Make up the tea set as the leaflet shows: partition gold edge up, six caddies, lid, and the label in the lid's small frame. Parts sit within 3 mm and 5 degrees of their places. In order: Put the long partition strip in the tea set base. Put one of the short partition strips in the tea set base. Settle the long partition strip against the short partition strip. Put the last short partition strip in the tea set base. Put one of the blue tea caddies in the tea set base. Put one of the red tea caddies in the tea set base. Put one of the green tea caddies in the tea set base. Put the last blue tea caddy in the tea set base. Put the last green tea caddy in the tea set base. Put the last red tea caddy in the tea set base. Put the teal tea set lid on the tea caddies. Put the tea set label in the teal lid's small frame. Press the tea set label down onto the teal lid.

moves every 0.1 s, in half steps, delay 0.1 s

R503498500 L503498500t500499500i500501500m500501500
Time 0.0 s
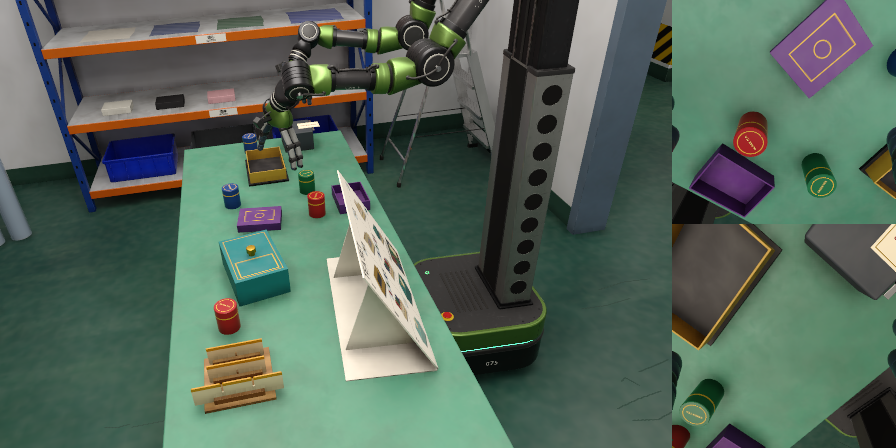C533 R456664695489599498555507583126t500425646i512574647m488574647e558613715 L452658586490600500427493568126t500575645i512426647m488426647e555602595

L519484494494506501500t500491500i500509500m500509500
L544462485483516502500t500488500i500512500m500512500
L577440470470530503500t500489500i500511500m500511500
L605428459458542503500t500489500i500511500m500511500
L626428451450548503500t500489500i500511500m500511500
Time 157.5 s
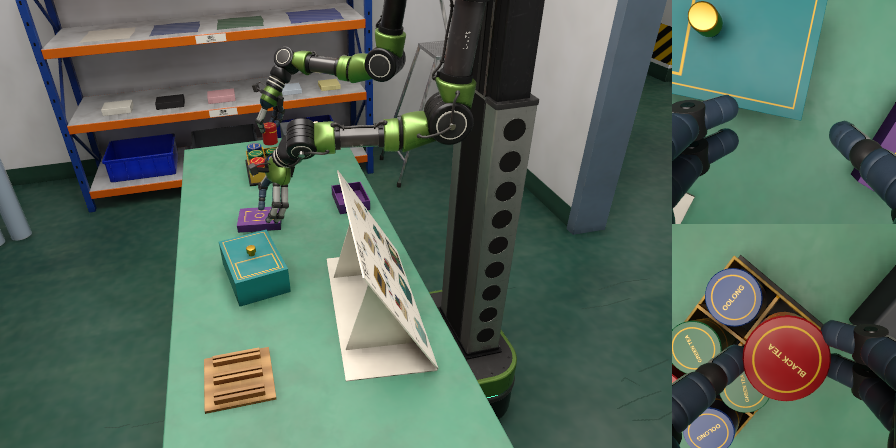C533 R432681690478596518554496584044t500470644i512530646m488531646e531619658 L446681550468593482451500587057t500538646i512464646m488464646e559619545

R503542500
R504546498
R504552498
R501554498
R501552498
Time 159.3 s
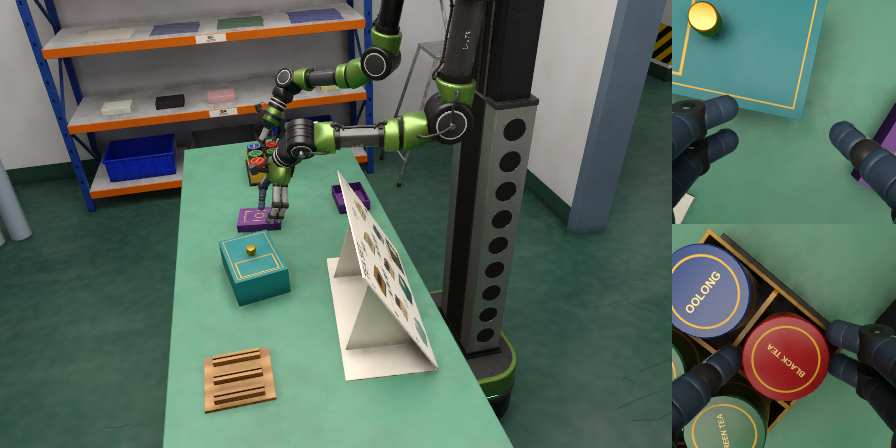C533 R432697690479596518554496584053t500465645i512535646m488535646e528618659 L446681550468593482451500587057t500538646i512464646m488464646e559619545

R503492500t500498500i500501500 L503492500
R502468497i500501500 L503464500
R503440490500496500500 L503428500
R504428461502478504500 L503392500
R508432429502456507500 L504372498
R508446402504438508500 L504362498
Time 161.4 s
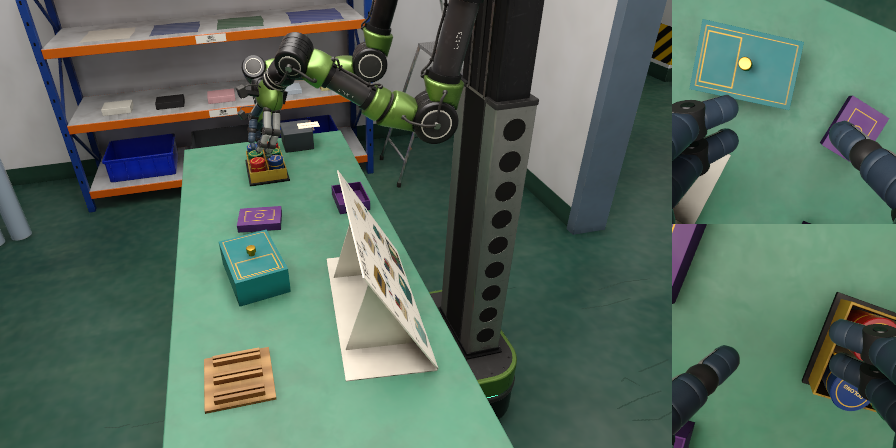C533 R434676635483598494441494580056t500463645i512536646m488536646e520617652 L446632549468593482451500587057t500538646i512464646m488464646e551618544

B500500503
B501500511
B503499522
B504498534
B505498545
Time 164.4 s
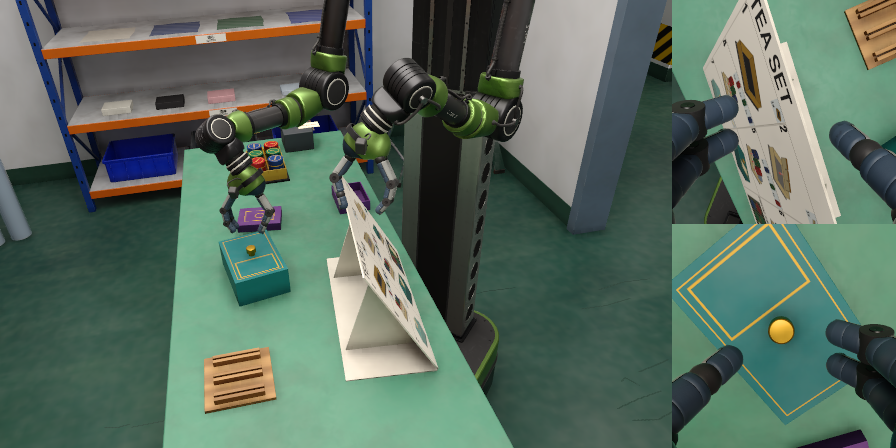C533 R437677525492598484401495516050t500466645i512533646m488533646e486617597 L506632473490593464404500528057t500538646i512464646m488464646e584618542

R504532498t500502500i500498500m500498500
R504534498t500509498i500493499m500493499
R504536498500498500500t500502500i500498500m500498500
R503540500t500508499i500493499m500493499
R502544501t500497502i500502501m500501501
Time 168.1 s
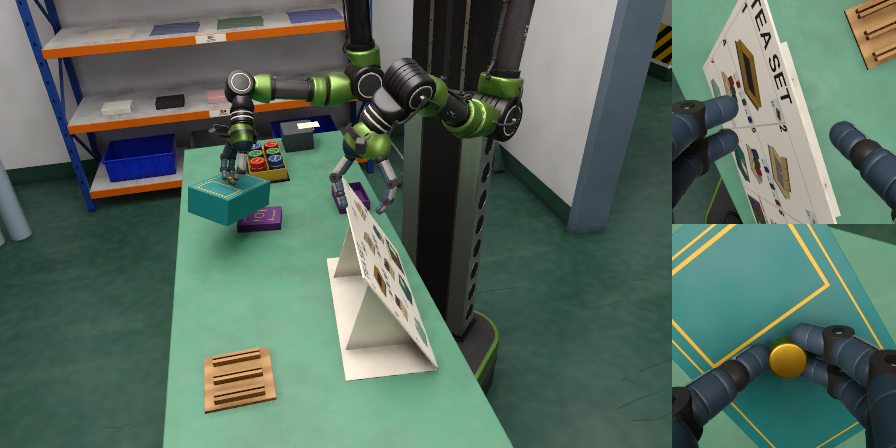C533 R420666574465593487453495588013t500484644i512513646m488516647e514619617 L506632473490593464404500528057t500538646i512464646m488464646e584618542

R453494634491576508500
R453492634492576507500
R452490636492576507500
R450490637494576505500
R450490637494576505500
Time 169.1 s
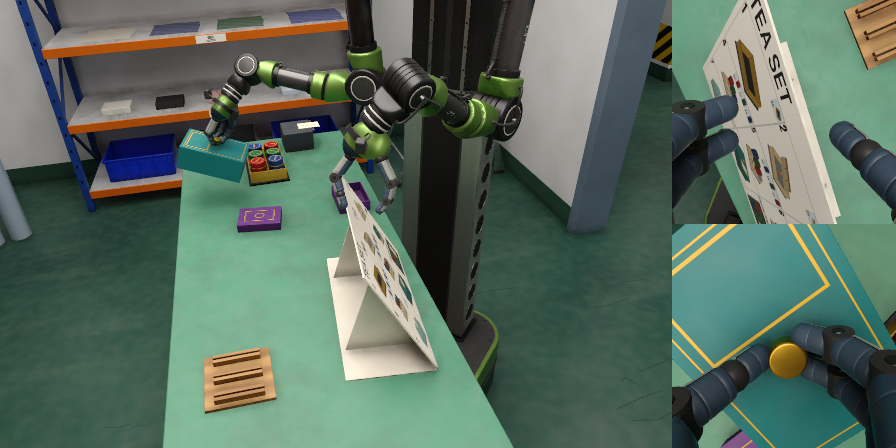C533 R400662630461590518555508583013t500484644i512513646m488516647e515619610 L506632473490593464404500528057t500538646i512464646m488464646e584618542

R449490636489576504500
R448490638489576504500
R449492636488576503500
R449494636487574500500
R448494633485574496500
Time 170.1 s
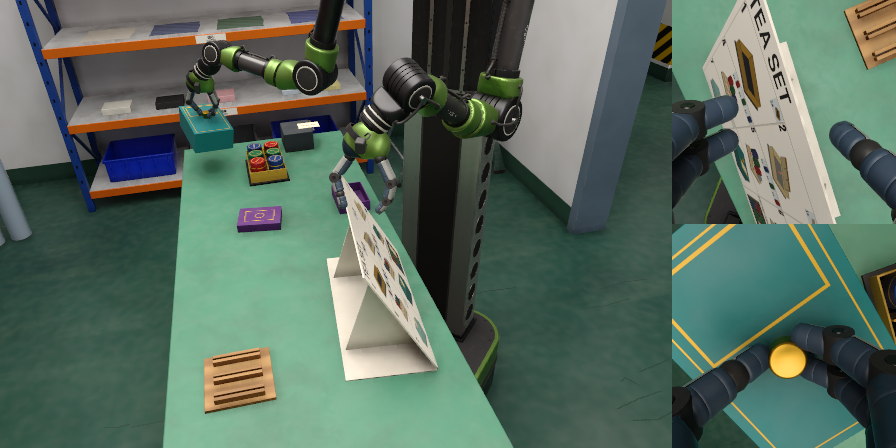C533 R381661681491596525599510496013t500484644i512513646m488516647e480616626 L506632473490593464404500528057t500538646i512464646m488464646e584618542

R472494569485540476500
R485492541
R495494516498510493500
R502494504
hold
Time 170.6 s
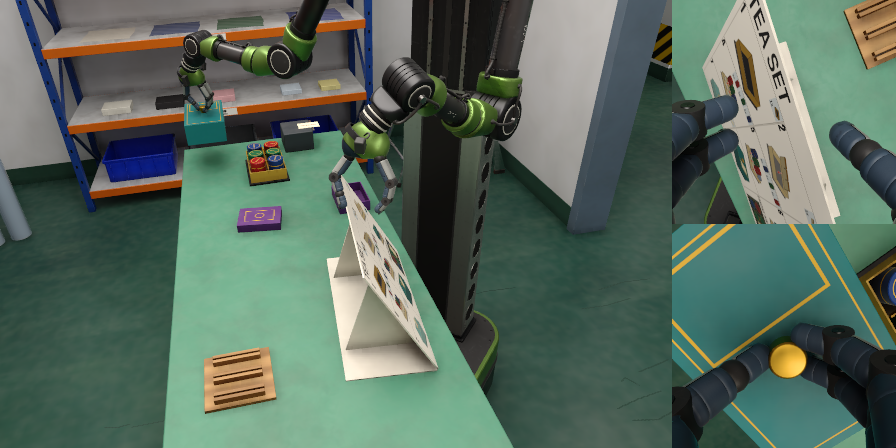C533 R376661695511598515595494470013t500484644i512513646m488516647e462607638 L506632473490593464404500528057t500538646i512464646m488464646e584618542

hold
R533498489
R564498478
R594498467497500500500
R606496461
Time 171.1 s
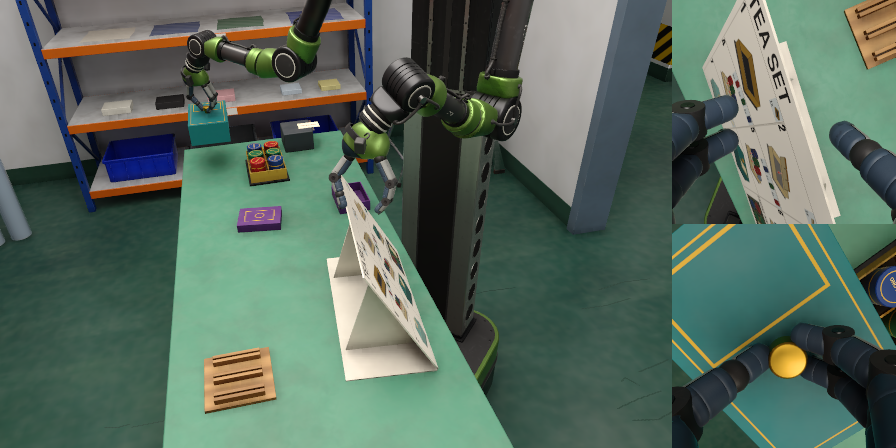C533 R382661692511598515595494469013t500484644i512513646m488516647e465609636 L506632473490593464404500528057t500538646i512464646m488464646e584618542

R610496462
R610496462498500499500
R609498461497500498500
R607498460
R609500461
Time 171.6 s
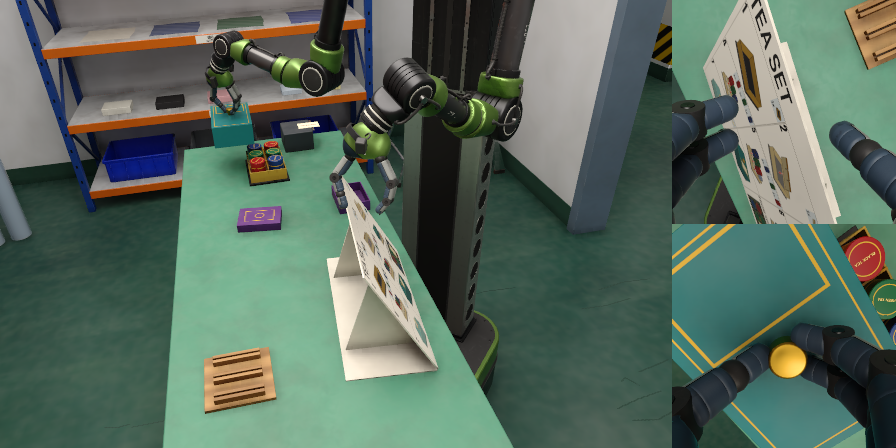C533 R403661684510599513595494470013t500484644i512513646m488516647e484617626 L506632473490593464404500528057t500538646i512464646m488464646e584618542

R607502463497500498500
R598508465
R584516470
R567528477
R549538484
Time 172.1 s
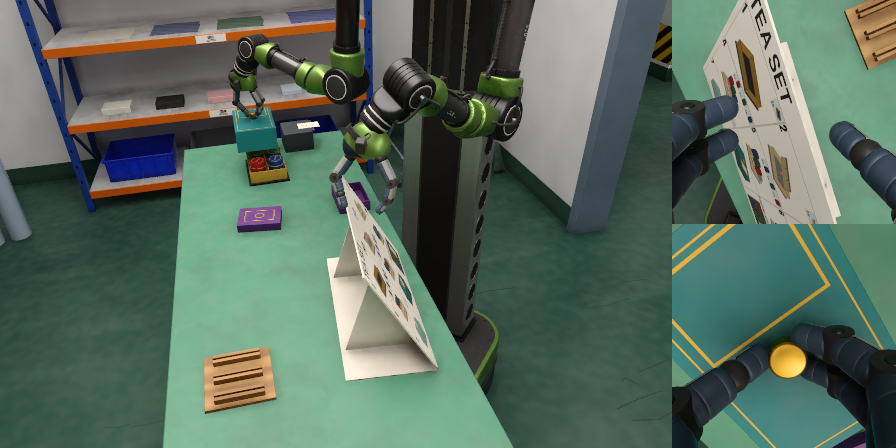C533 R421662677511599512595493470013t500484644i512513646m488516647e501619615 L506632473490593464404500528057t500538646i512464646m488464646e584618542

R532548491
R518556496
R508558499
R504556501
R503544500499500502500
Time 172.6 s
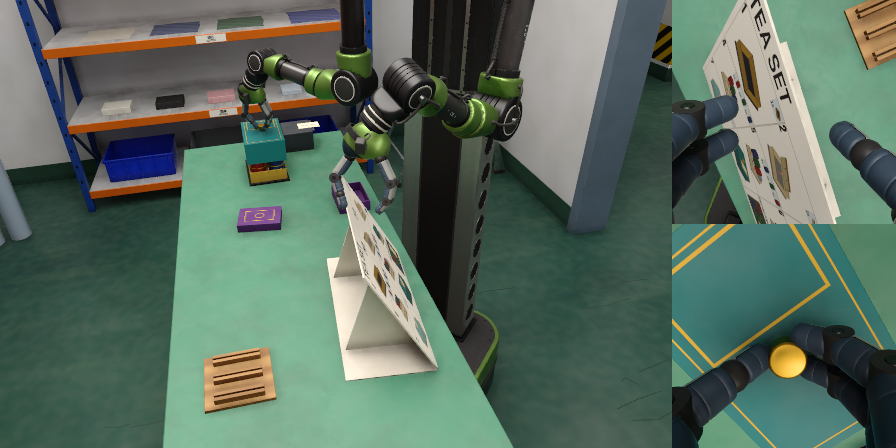C533 R428674675512599512595492470013t500484644i512513646m488516647e507619611 L506632473490593464404500528057t500538646i512464646m488464646e584618542

R503534500
R503526500
R502522501
R502520501
R502522501
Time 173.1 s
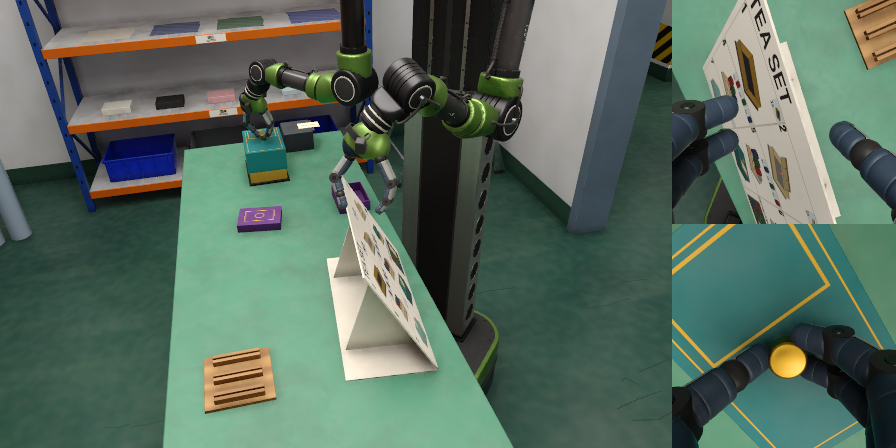C533 R428681675511599511595493470013t500484644i512513646m488516647e507619611 L506632473490593464404500528057t500538646i512464646m488464646e584618542

R504528501
R503534502
R503540502
R502538501t500519492m500480491
R503528500
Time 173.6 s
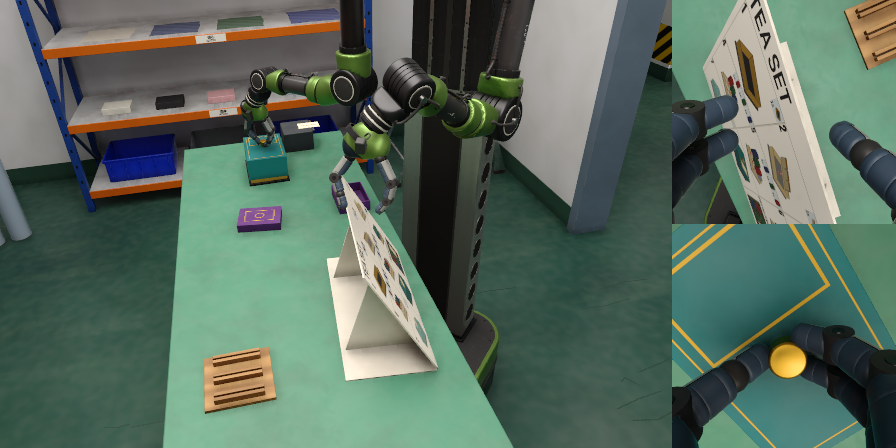C533 R428687675511599511595493470013t500484644i512513646m488516647e506619611 L506632473490593464404500528057t500538646i512464646m488464646e584618542

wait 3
R502502501t500514495i500488496m500485494
Rt500505498i500496498m500495498
Rt500499500i500501500m500501500
Rt500498500i500502500m500502500
Rt500497500i500503500m500503500
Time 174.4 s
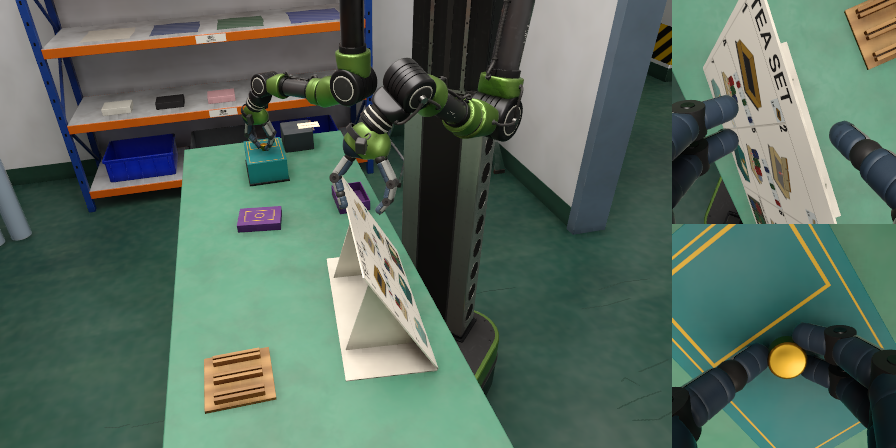C533 R428690675511599511595493470017t500482645i512514646m488517647e506619612 L506632473490593464404500528057t500538646i512464646m488464646e584618542

Rt500496500i500504500m500504500
Rt500492500i500511500m500508500
Rt500494500i500509500m500506500
Ri500506500
Rt500499501
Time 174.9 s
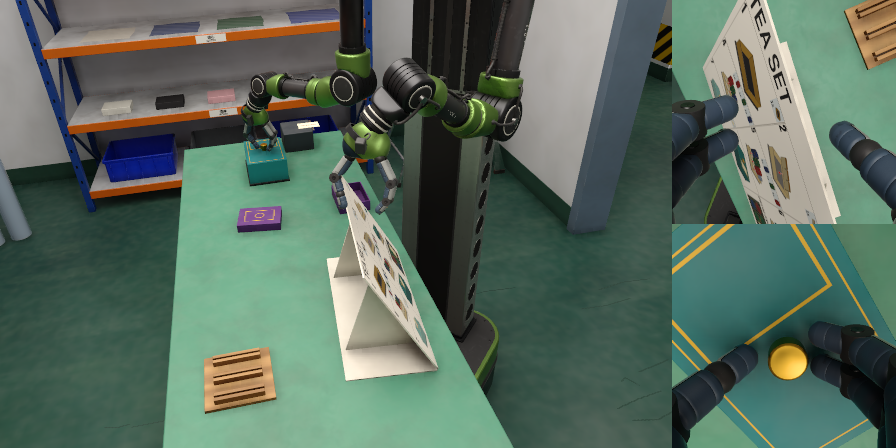C533 R428691675511599511595493470033t500474645i512524646m488524647e506619612 L506632473490593464404500528057t500538646i512464646m488464646e584618542

R503494500
R503468500
R502442494502494501500
R501428466507478500500
R502432434514458501500
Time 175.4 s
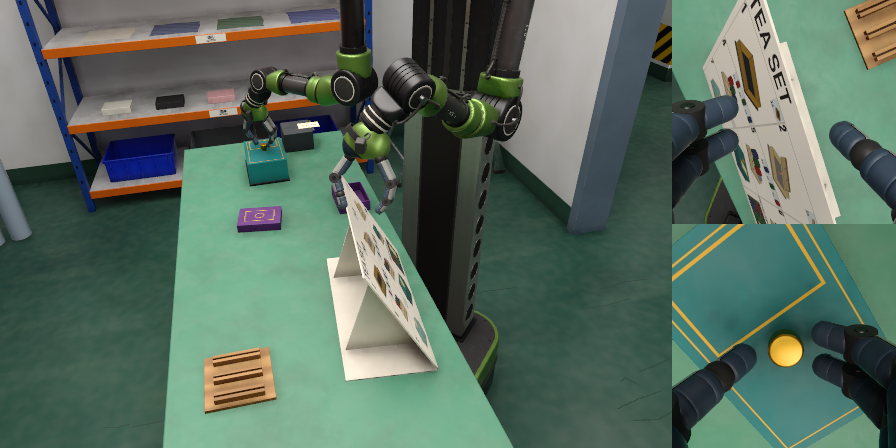C533 R428685674511599512596493471034t500474646i512525646m488525647e507619611 L506632473490593464404500528057t500538646i512464646m488464646e584618542

R502452407518440499500
R503470395521432498500
R501486394520428497500
R501492398521426495500
R500496406518426493500
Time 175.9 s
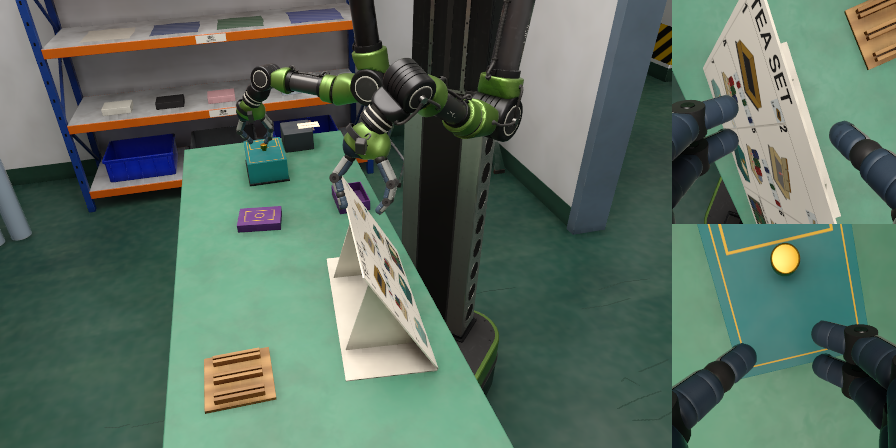C533 R427677655503596529599493513034t500474646i512525646m488525647e520618606 L506632473490593464404500528057t500538646i512464646m488464646e584618542

R501498411517426490500
R501498418515426486500
R500498423514426485500
R500498426514426485500
R502498427512426484500
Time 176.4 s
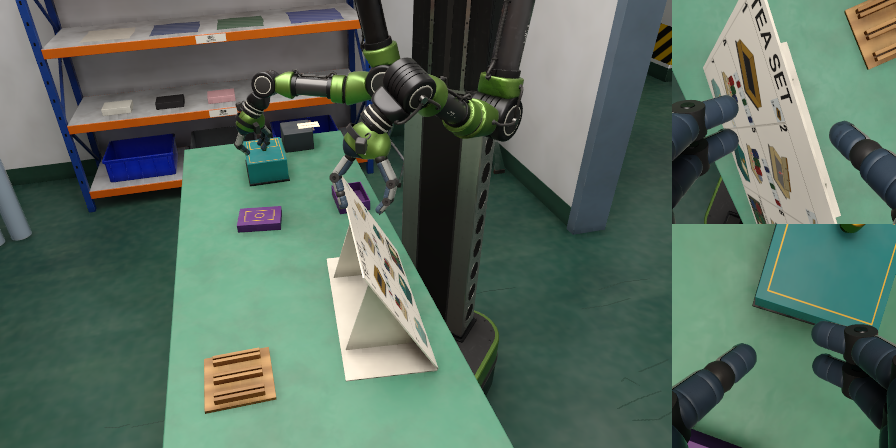C533 R427676638493591540578480559034t500474646i512525646m488525647e528616608 L506632473490593464404500528057t500538646i512464646m488464646e584618542

R502500427512426484500
R502498427514426485500
R502498424512426487500
R504498421513426490500
R505500416513426492500
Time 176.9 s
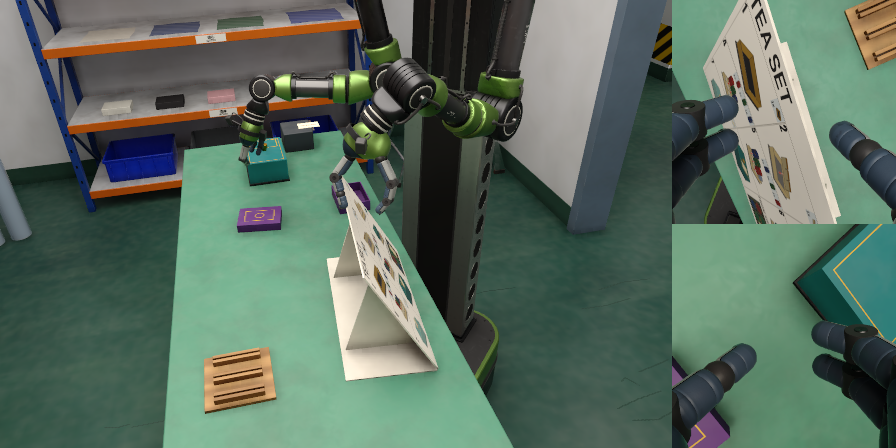C533 R426676622480589542535466587034t500474646i512525646m488525647e530616613 L506632473490593464404500528057t500538646i512464646m488464646e584618542

R506502412514426495500
R505502409514424498500
R505502409514424501500
R505502409512424504500
R507502410512426507500
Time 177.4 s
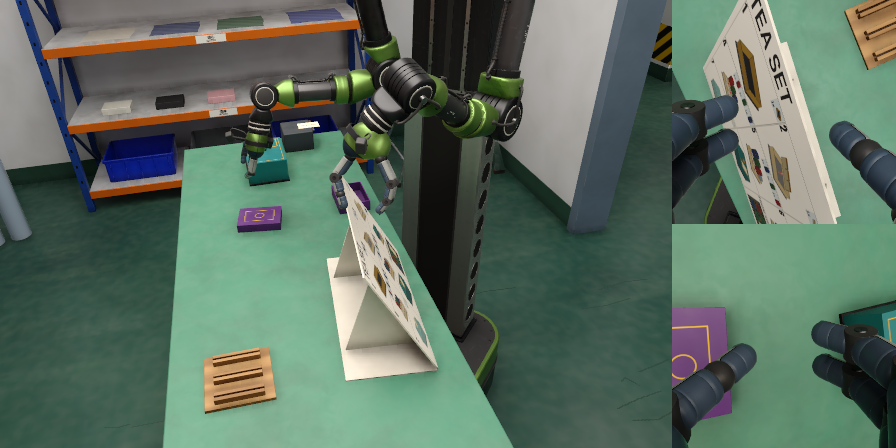C533 R426676606463585537491457590034t500474646i512525646m488525647e529616620 L506632473490593464404500528057t500538646i512464646m488464646e584618542

R508502412511426508500
R510502413512426511500
R509502414512424511500
R509502417510424513500
R508502419509426514500
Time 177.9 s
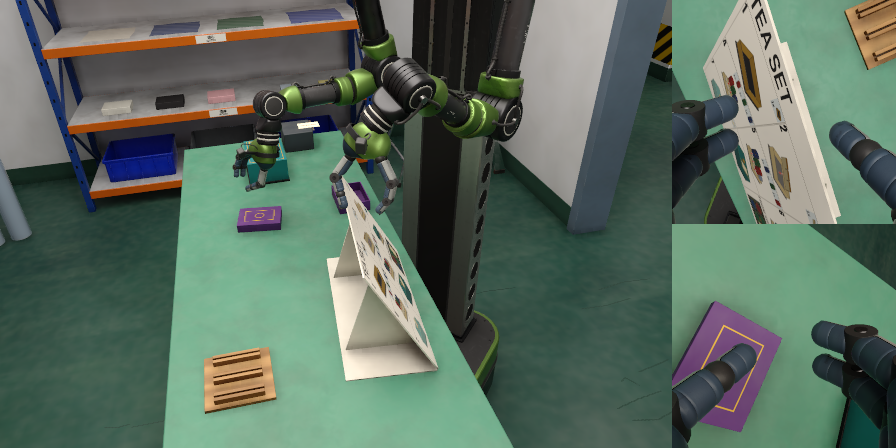C533 R427677585441579517447446565034t500474646i512525646m488525647e527616626 L506632473490593464404500528057t500538646i512464646m488464646e584618542

R508502422511426516500
R508502422511426516500
R508502422511426516500
R507502420512426514500
R505504419514426515500
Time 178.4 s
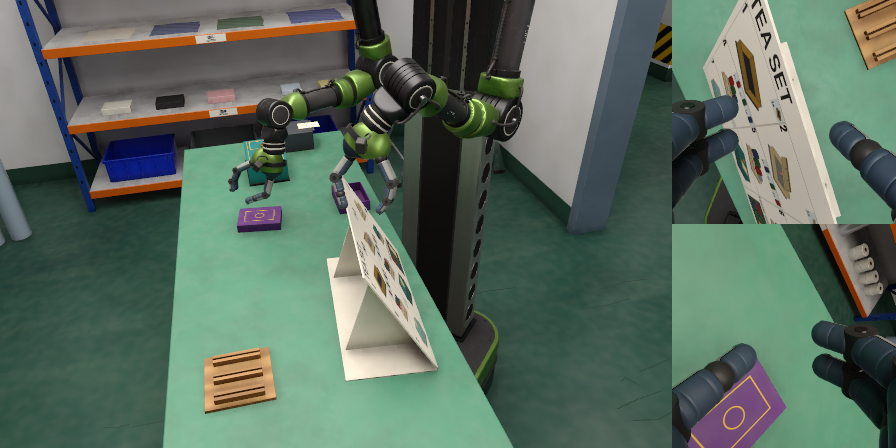C533 R428677567431571489429435526034t500474646i512525646m488525647e524616628 L506632473490593464404500528057t500538646i512464646m488464646e584618542

R504504418515426514500
R503504415516426512500
R503502415517426510500
R502502414517426510500
R499504414517426510500
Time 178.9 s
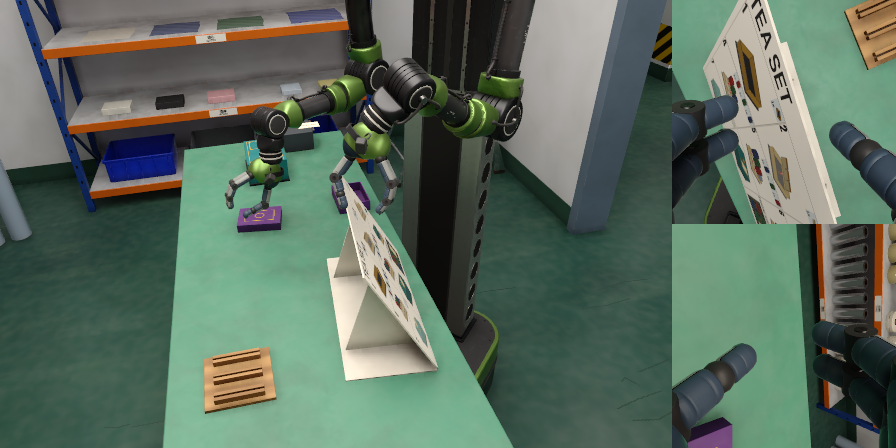C533 R428678549438568461433428481034t500474646i512525646m488525647e516618625 L506632473490593464404500528057t500538646i512464646m488464646e584618542

R499504414517426510500
R498504419516430509500
R501504428514438508500
R500502453509458504500
R501500476
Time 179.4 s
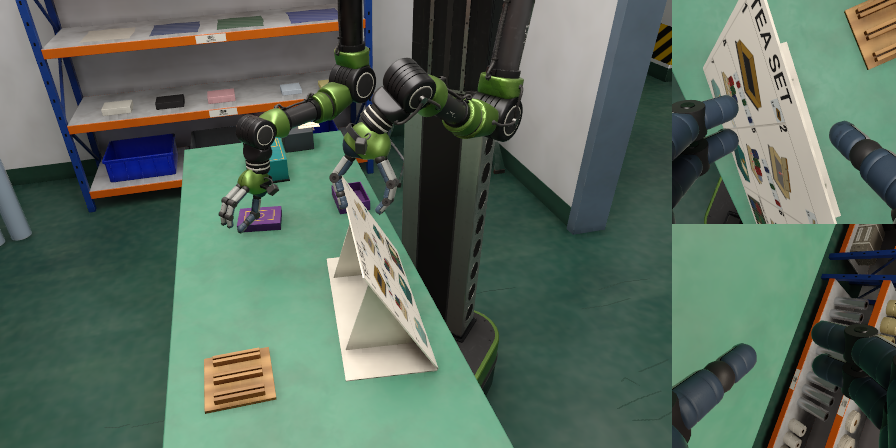C533 R428680532457570443457429445034t500474646i512525646m488525647e505619616 L506632473490593464404500528057t500538646i512464646m488464646e584618542

R502500494502492501500
hold
hold
R502498501
B498499498
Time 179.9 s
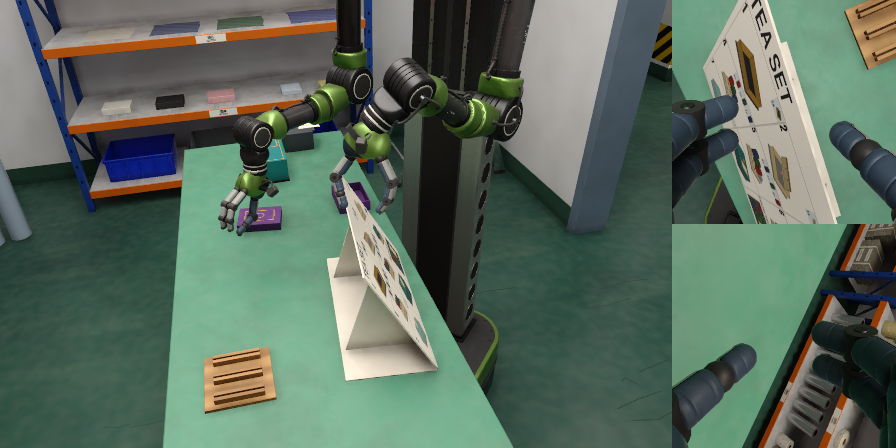C533 R428680530460571441461429441034t500474646i512525646m488525647e503620614 L506632473490593464404500528057t500538646i512464646m488464646e584618542

B492497493
B484494484
B475491475
B467489467
B459486460
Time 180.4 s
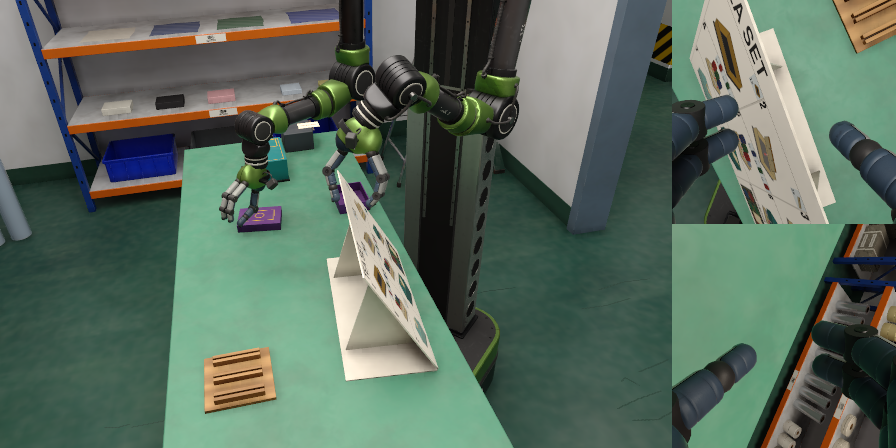C533 R426680545457571444458430443034t500474646i512525646m488525647e506620623 L501632483488593465406500533057t500538646i512464646m488464646e583618548

B452484452
B445482446
B441481442
B437480438
B434480435
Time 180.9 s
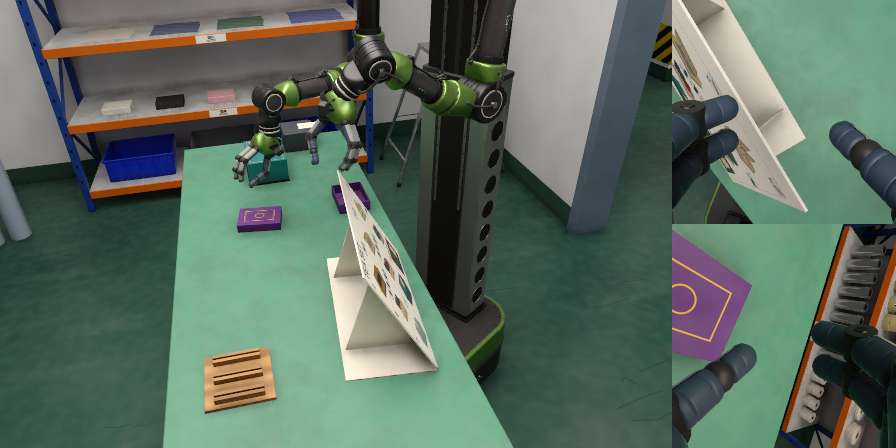C533 R427680593448571452449429451034t500474646i512525646m488525647e519620659 L490632520482593467413500549057t500538646i512464646m488464646e582618571

B432479433
B432479432
B432479433
B434479435
B437480438
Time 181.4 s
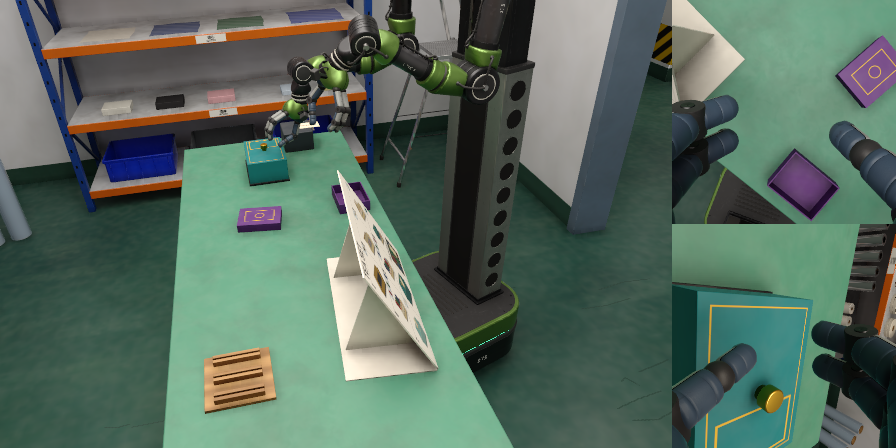C533 R441680661438571465438429465034t500474646i512525646m488525647e547620702 L485632575475593473427500568057t500538646i512464646m488464646e586618601

B442482442
B447483447
B453484453
B460486460
B468489468
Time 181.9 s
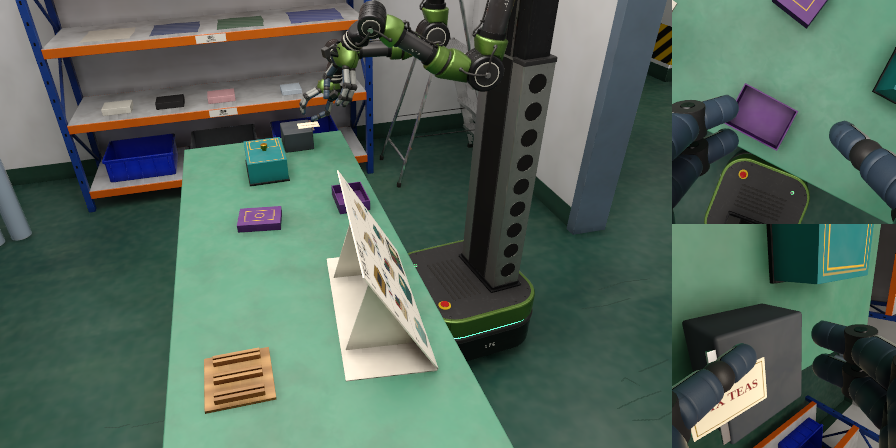C533 R469680718432571480432429480034t500474646i512525646m488525647e578620732 L493632624469593479444500583057t500538646i512464646m488464646e596618625

B476492476
B485495485
B493497493
hold
hold
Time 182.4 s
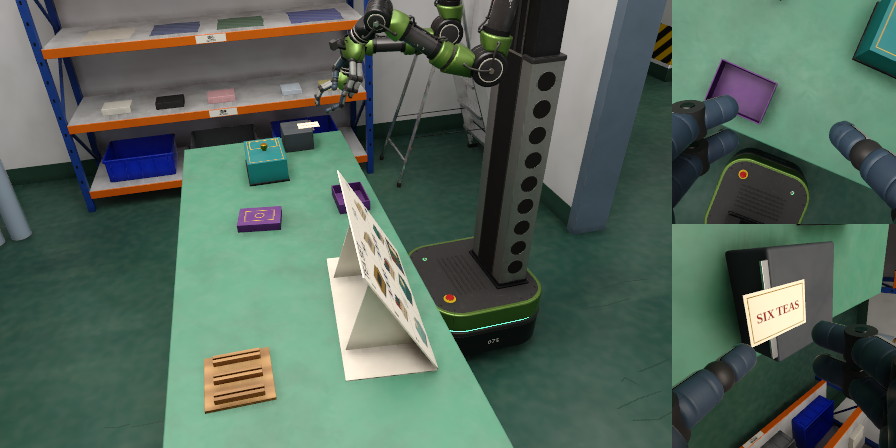C533 R479680733431571484431429484034t500474646i512525646m488525647e591620742 L497632637468593481449500586057t500538646i512464646m488464646e601618634

hold
hold
hold
hold
hold
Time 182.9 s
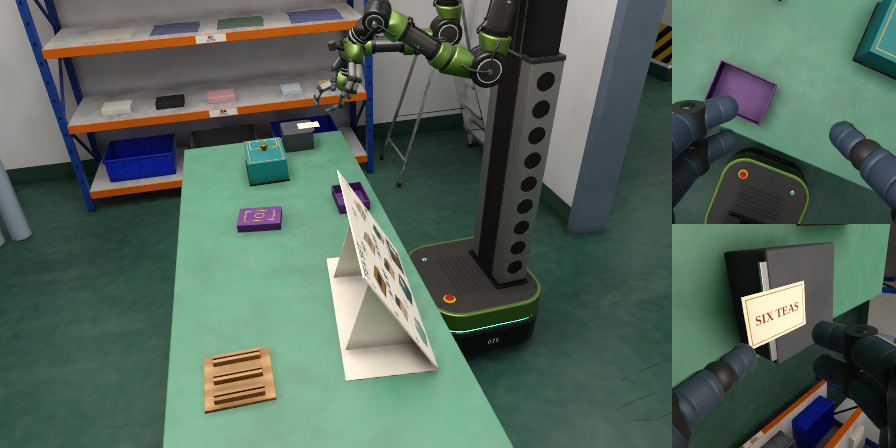C533 R479680732431571485431429484034t500474646i512525646m488525647e591620742 L496632637468593481449500586057t500538646i512464646m488464646e601618634

hold
hold
R504516501496500515500t500505500i500495500m500495500
R509532502492500531500
R513546502489502544500
